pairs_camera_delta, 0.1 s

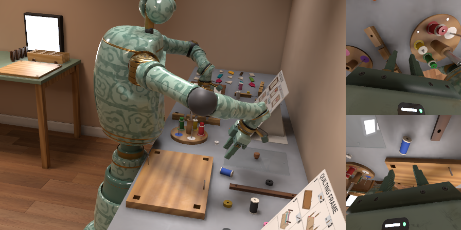R 216 142 1446, -45 72 53, -5 57 -82, 50. L 147 -31 1866, -7 92 38, -72 22 -66, 33. Base. Camera 778, 6 -92 -38

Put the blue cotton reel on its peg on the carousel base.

R: position x=+5 y=+6 z=+1 rotation rx=-1.1 ry=+3.1 rz=+8.0 | L: position x=+0 y=+0 z=+0 | base forward=+0 left=+0 turn_left=+0.0
